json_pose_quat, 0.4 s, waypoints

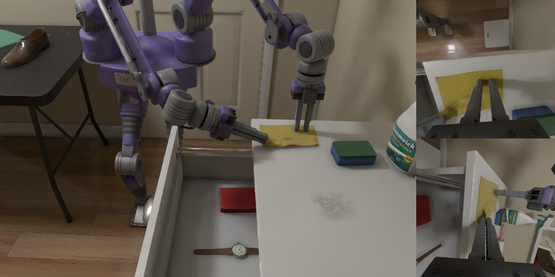R 465 407 225, -9 90 -42, -3 42 91, 2. L 390 522 213, 0 0 -100, -1 100 0, 14. Camera 1269 314 797, -81 -5 -58, -6 100 -1
{"right": {"position": [0.465, 0.407, 0.225], "rotation": [0.028, 0.037, -0.842, -0.538], "gripper": 0.002}, "left": {"position": [0.390, 0.522, 0.213], "rotation": [0.001, -0.003, 1.000, 0.000], "gripper": 0.014}}

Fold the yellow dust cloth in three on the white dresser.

{"right": {"position": [0.437, 0.409, 0.222], "rotation": [-0.014, -0.025, -0.844, -0.535], "gripper": 0.000}}
